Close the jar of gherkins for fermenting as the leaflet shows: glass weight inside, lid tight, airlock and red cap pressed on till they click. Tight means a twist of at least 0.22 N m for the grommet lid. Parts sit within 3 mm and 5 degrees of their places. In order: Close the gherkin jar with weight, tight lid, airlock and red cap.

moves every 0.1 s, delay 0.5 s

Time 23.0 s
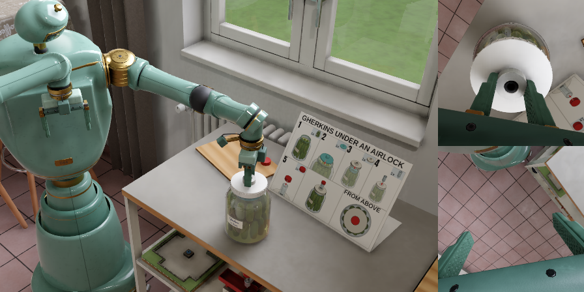C535 R387720578500600500594500534110e330673534 L524748551500600500547500588037e490712613

L500500503501554499500
L500500503501554499500
L500501502501554499500
L500500502501554499500
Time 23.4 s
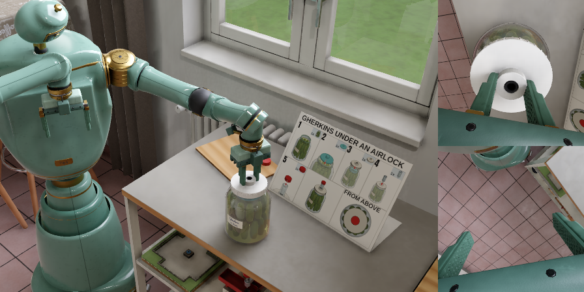C535 R387720578500600500594500534110e330673534 L524748551500600499593501536037e489713612

L500500503500554499500
L501500503500554499500
L501500502500554499500
L501500502500553499500
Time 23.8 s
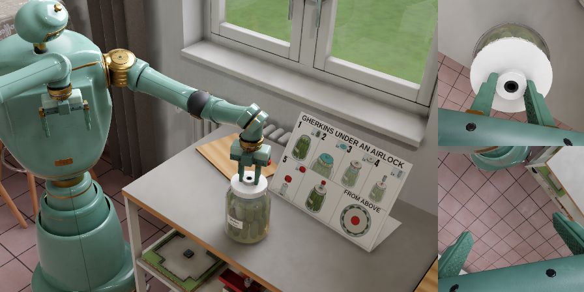C535 R387720578500600500594500534110e330673534 L524749551499600499590500456037e488715611

L501500502500553499500
L501501502500554499500
L501500502500554499500
L501500502499554499500
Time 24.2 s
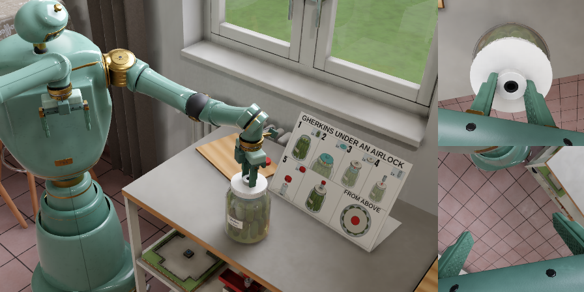C535 R387719579500600500594500534110e330673534 L524749552499600500520500402036e486717609

L501500501499554499500
L501501501500554499500
L500500501500553499500
L500500501500552500516
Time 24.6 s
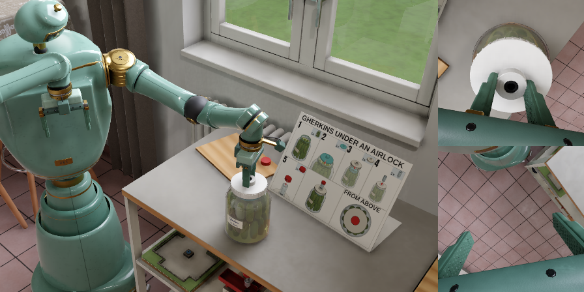C535 R387720579500600500594500534110e330673534 L524749552499600501442500418036e485718607

L500500501500537500500
L500500501500516499500
L500498500
L499496500500499500500
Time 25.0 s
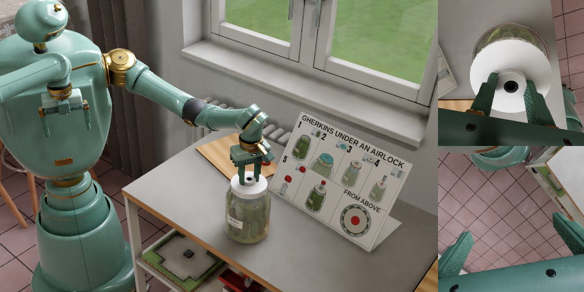C535 R387720579500600500594500534110e330673534 L524749552500600500401500487036e484720606

L499496500499483500500
L500497501499462500500
L500498501500451501500
L500499500500448501500
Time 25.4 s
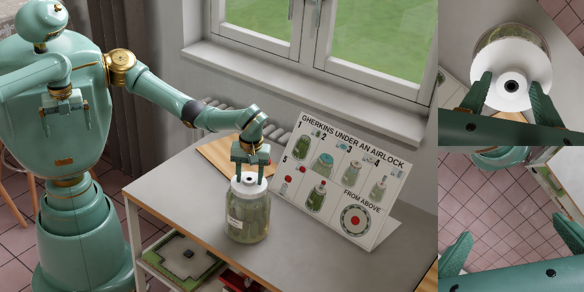C535 R387719579500600500594500534110e330673534 L524749552500600501402500521052e483721605

L500499500500448500500
L499499500500448500500
L500499501499448500500
L500500501499448500500
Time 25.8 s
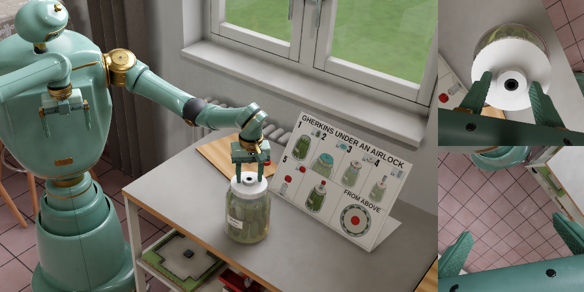C535 R387719579500600500594500534110e330673534 L524748552500600500404500474052e485718607

L500500501500448500500
L499500500500448500500
L499500500500448500500
L500500501500449500500
